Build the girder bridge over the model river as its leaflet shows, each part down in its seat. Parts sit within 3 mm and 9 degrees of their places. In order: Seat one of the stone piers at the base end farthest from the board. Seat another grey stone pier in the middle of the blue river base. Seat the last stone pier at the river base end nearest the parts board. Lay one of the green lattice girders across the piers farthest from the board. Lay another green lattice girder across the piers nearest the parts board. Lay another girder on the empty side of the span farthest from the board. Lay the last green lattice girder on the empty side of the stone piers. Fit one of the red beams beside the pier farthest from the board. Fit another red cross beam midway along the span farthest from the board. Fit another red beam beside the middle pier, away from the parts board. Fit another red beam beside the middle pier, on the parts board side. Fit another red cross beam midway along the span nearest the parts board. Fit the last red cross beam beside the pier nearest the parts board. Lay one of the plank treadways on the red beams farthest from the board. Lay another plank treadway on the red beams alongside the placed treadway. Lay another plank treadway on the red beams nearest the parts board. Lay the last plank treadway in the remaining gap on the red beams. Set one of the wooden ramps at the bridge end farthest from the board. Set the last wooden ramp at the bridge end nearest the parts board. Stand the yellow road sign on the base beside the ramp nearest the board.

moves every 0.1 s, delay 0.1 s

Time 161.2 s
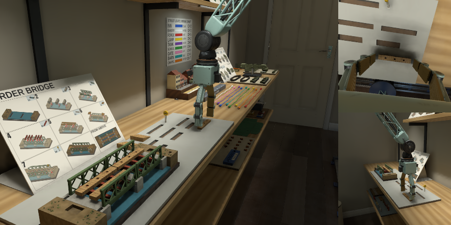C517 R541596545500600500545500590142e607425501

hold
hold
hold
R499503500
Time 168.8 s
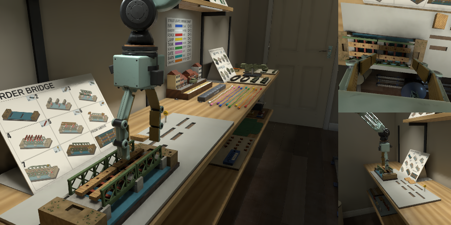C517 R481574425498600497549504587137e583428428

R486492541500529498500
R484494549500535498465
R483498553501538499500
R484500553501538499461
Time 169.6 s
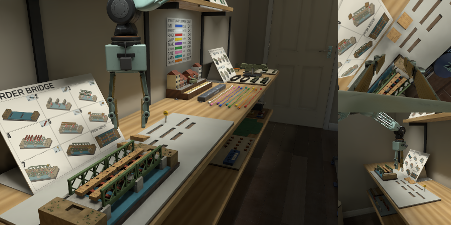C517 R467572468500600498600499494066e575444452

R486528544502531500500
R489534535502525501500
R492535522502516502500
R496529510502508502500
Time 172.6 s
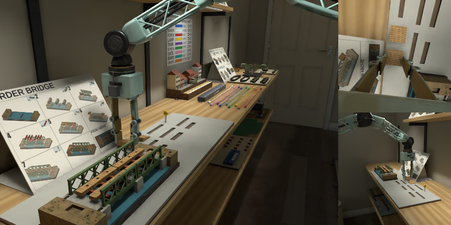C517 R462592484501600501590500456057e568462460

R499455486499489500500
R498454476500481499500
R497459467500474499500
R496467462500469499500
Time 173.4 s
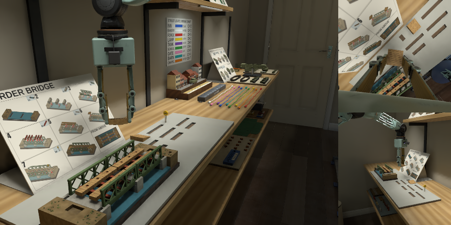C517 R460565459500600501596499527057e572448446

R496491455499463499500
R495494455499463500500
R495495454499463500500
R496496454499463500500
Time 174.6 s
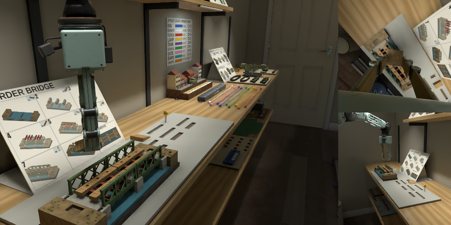C517 R455560397500600501454500589057e569453411

R496507455499464500500
R496513457499465500500
R496525465500471501500
R497533475499479501500
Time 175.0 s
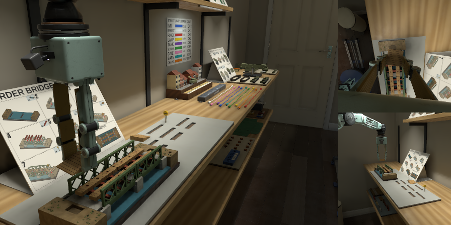C517 R453564381501600501419500558057e568460403

R498533486499488501500
R499528495499495501500
R500519499
R500510500
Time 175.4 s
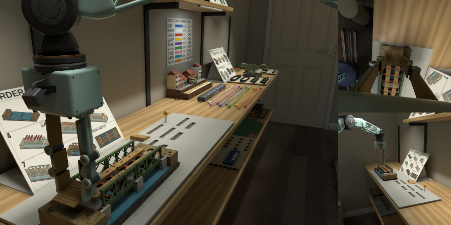C517 R453578375500600501410500545057e566467398

R500505500
R500503500
hold
hold
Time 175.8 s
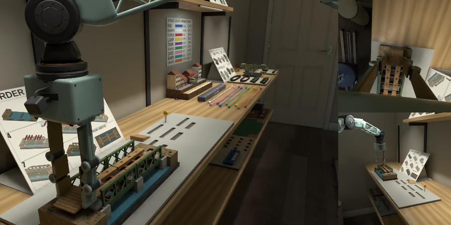C517 R453580375500600500411500545057e566468398

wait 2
R500502500499500500500
R500504501
R500506501
R500506500
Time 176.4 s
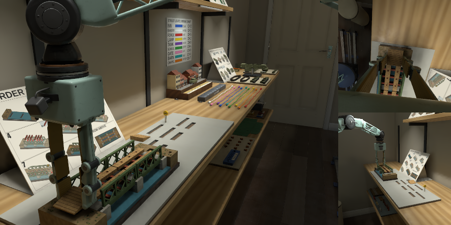C517 R453581376500600500411500545057e565468399

R500506500
R500506500
R500505500
R500504500
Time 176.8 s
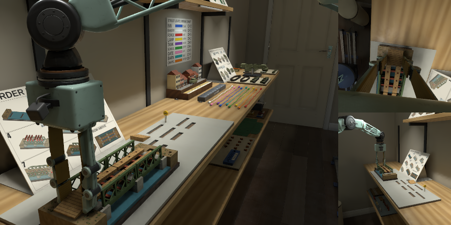C517 R453584375500600500411500545057e565469398

R500502500
hold
hold
R500501500500500499510
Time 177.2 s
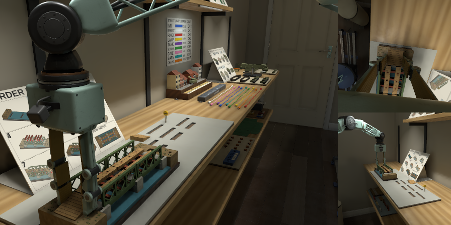C517 R453584375499600499411500545057e565469398

R500501500500500499508
hold
hold
hold
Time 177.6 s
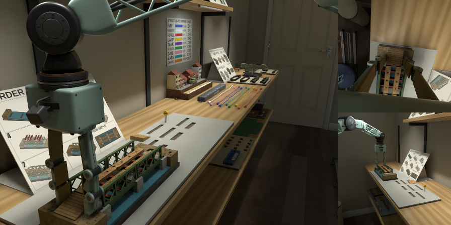C517 R453584375500600499411500545065e565470398

hold
R500497500
R500492500
R500481500
R500470500
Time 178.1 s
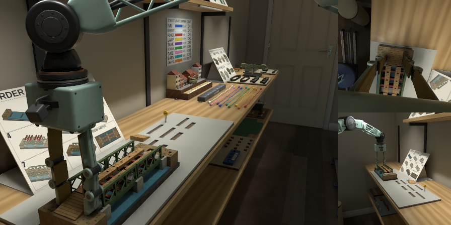C517 R453582375500600499411501545065e565468399

R501465506
R503468515
R504476529
R507480544
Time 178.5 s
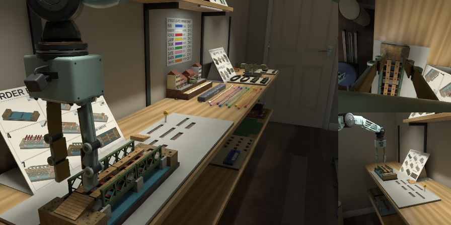C517 R453570378500600500411500545065e567462400

R509485555
R509490560
R509495561
R510497561
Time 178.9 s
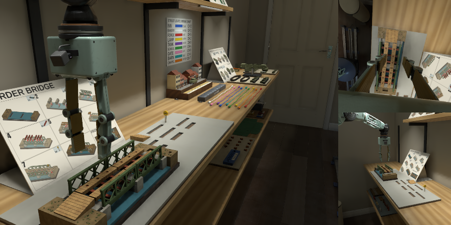C517 R457563403500600499411500545065e571448417

R510498562501500500503
R510499562
R510500562502500499500
R509499561
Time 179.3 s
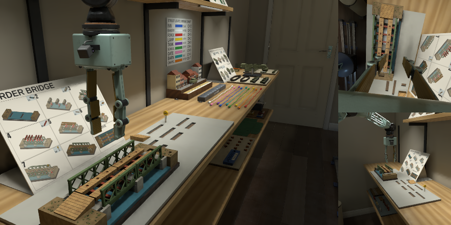C517 R460563427499600499411500545068e574443428

R509501561
R510501561
R510503561
R510505561
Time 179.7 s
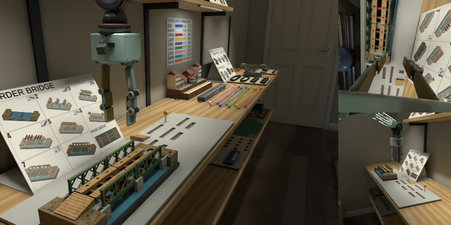C517 R465563457500600499411500545068e576441446

R509509561
R509512560
R509519558
R509526555
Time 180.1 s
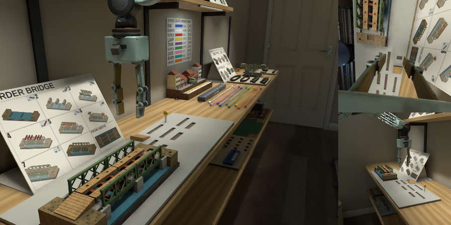C517 R468567483500600499410501545068e577444461

R507533547502500500500
R505539536
R503539522
R502531512
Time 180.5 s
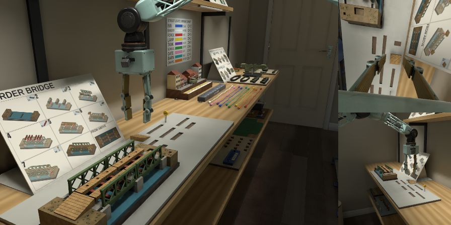C517 R471580500501600499410501544068e575451470

R501521504
R499514500
R500509499
R500505500
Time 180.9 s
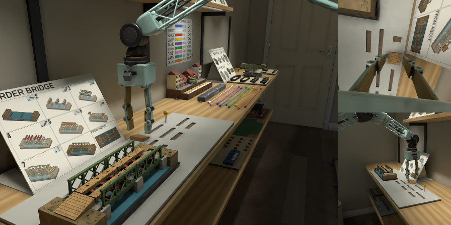C517 R471591503501600500410501545068e573457472

R500502500
hold
hold
hold
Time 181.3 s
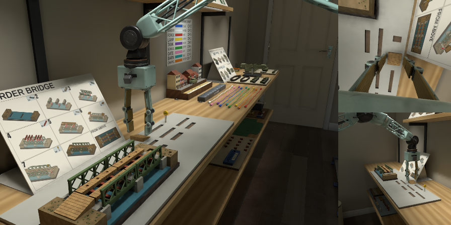C517 R471592503501600501410500545068e573457472

R500503500
R500507500
R500509500
R500508500
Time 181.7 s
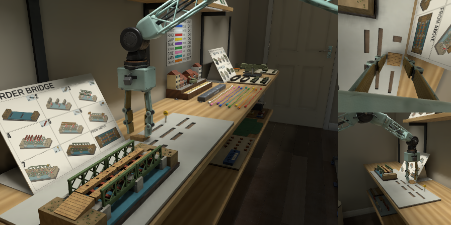C517 R471593503501600501410500545068e573457472

R500507500
R500507500
R500506500
R500503500500500501485
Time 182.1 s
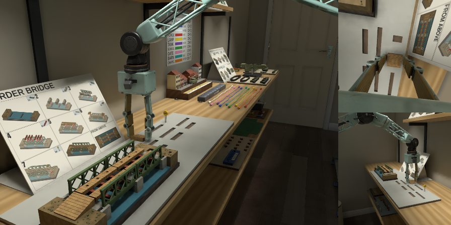C517 R472597503501600501410500545068e572459472

R500502500
R500500500
hold
hold
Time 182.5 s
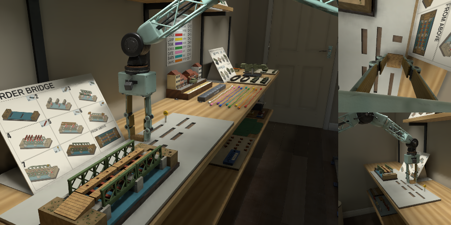C517 R471597503500600501410499545057e572459472

hold
R500499500500500500495
R500494500
R500488500
R501477499
